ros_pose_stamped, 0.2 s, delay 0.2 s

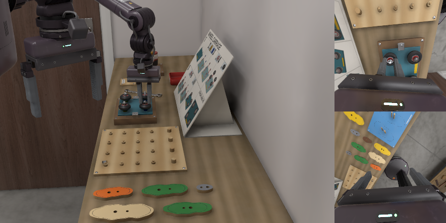R 373 -261 312, 0 0 -100, -74 -68 0, 110. L 442 376 63, 0 0 -100, -100 7 0, 19. Base. Camera 589 -913 571, -5 92 -39, 100 4 -2
right_pose: {position: {x: 0.3733, y: -0.2608, z: 0.3123}, orientation: {x: 0.916, y: -0.402, z: 0.000, w: 0.002}}
right_gripper: {position: 0.1100}
left_pose: {position: {x: 0.4423, y: 0.3761, z: 0.0628}, orientation: {x: 0.682, y: -0.731, z: 0.001, w: 0.000}}
left_gripper: {position: 0.0193}
base: {forward: 0.0000, left: 0.0000, turn_left: 0.000}

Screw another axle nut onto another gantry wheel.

right_pose: {position: {x: 0.3733, y: -0.2606, z: 0.3124}, orientation: {x: 0.916, y: -0.402, z: 0.000, w: 0.002}}
left_pose: {position: {x: 0.4424, y: 0.3761, z: 0.0620}, orientation: {x: 0.890, y: -0.457, z: 0.000, w: 0.001}}
base: {forward: -0.0002, left: 0.0001, turn_left: 0.000}
